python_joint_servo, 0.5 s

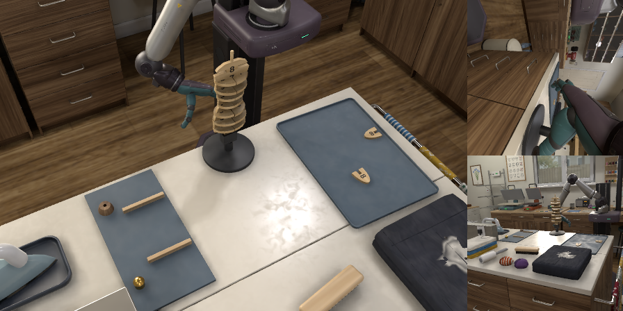R joints 71 50 -13 99 -126 -86 -41, 282 -337 921, 77 -3 -64, 4 100 1, 96, tips 15 -36 107, 21 130 107, 4 130 108, -12 131 104, -30 123 86. Torso joints 714. Base. Camera 1192 -831 1950, -56 35 -75, 52 85 1
arm.servo_j([1.247, 0.865, -0.224, 1.728, -2.203, -1.498, -0.719])
arm.gripper.move(0.096)
arm.move_thumb(0.015, -0.036, 0.107)
arm.move_index(0.021, 0.130, 0.107)
arm.move_middle(0.004, 0.130, 0.108)
arm.move_ring(-0.012, 0.131, 0.104)
arm.move_little(-0.030, 0.123, 0.086)
torso.move(0.714)
base.move(0.000, 0.000, 0.000)

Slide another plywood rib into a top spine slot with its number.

arm.servo_j([1.246, 0.871, -0.226, 1.730, -2.203, -1.491, -0.722])
arm.move_thumb(0.015, -0.034, 0.109)
arm.move_index(0.020, 0.127, 0.110)
arm.move_middle(0.004, 0.123, 0.111)
arm.move_ring(-0.012, 0.129, 0.105)
arm.move_little(-0.031, 0.125, 0.084)
